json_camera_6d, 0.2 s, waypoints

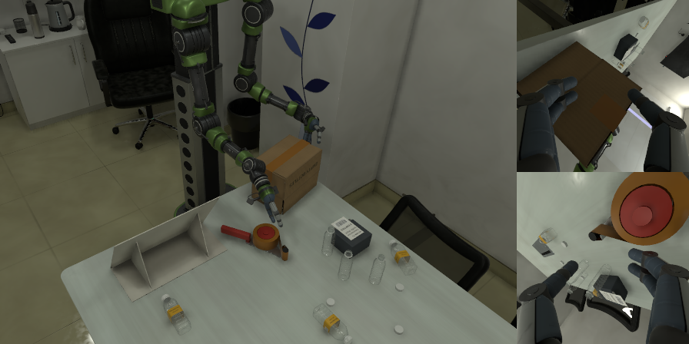R 76 192 1752, 37 91 17, -16 -11 98, 72, tips 0 -45 146, 12 44 147, -12 44 147. L 265 -131 2136, 2 90 -44, 48 -39 -78, 73, tips 0 45 146, 12 -44 147, -12 -45 147. Base. Camera 2131, 2 -78 -62
{"right": {"position": [0.076, 0.192, 1.752], "rotation": [-0.916, 0.389, -0.102, -0.158, -0.114, 0.981], "gripper": 0.072, "thumb": [0.000, -0.045, 0.146], "index": [0.012, 0.044, 0.147], "middle": [-0.012, 0.044, 0.147]}, "left": {"position": [0.265, -0.131, 2.136], "rotation": [0.875, 0.201, 0.441, 0.485, -0.393, -0.782], "gripper": 0.073, "thumb": [0.000, 0.045, 0.146], "index": [0.012, -0.044, 0.147], "middle": [-0.012, -0.045, 0.147]}, "base": [0.000, 0.000, 0.000]}

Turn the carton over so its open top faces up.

{"right": {"position": [0.076, 0.193, 1.752], "rotation": [-0.916, 0.389, -0.102, -0.158, -0.114, 0.981], "gripper": 0.072, "thumb": [0.000, -0.045, 0.146], "index": [0.012, 0.044, 0.147], "middle": [-0.012, 0.044, 0.147]}, "left": {"position": [0.256, -0.127, 2.140], "rotation": [0.926, 0.173, 0.335, 0.377, -0.405, -0.833], "gripper": 0.073, "thumb": [0.000, 0.046, 0.146], "index": [0.012, -0.045, 0.147], "middle": [-0.012, -0.045, 0.147]}, "base": [0.000, 0.000, 0.000]}
